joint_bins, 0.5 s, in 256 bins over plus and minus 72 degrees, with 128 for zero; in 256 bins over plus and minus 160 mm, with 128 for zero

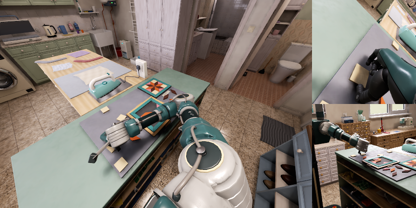R joints 54 52 -76 131 29 -80 71, 445 -92 28, 0 0 -100, 99 12 0, 34, tips 15 13 110, 15 81 111, 6 44 74, -10 40 66, -21 39 59. Torso joints 728. Base. Head -48 44. Camera 108 -65 574, 48 -54 -70, -75 -66 0

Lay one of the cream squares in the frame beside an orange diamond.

127 127 127 127 127 128 128 92 128 128 128 128 128 128 128 128 128 128 128 128 128 128 128 128 128 128 128 128 128
